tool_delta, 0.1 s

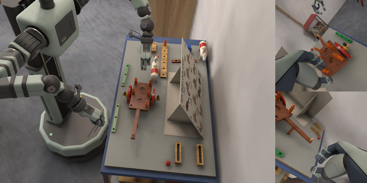R -157 986 615, 8 100 -3, 94 -8 -32, 18, tips 13 24 105, 19 55 106, 5 54 106, -9 33 55. L 47 996 965, 1 100 -9, 3 9 100, 27, tips 12 -20 105, 20 -59 106, 5 -59 105, -8 -33 55. Base. Camera 1171, 1 78 62, 100 -2 0

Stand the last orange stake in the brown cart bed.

R500500500500500500501t500500500i500500500m499499500r500500500 L480551496502499494500t500500500i500500500m500500500r500500500 B500500500
